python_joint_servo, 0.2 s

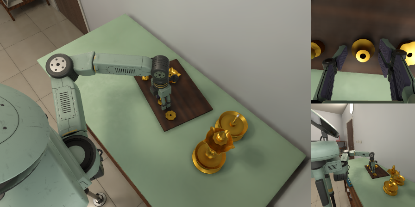R joints -72 106 84 116 75 85 -35, 659 87 31, 6 0 -100, -17 -98 -1, 58. Torso joints 619. Base. Camera 278 -312 901, 34 40 -85, 75 -66 -1
arm.servo_j([-1.259, 1.849, 1.473, 2.032, 1.316, 1.489, -0.609])
arm.gripper.move(0.058)
torso.move(0.619)
base.move(0.000, 0.000, 0.000)

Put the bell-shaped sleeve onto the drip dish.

arm.gripper.move(0.018)
